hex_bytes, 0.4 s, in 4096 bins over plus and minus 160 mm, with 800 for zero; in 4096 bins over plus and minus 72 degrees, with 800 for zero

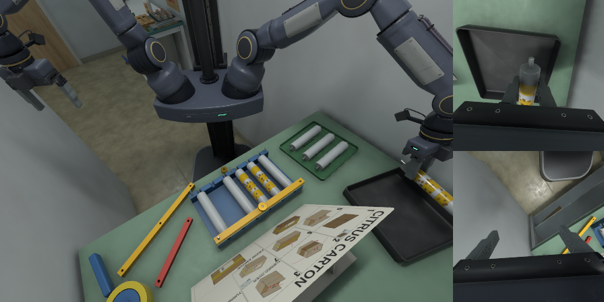R -521 325 473, 0 100 0, 100 0 -1, 110. L 489 532 313, 8 97 -24, 94 0 33, 31. Base. Camera 1454, -7 78 63, 100 9 0

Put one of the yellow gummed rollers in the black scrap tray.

8018057FE8008008000008088B8A3080E800807FFF800800800
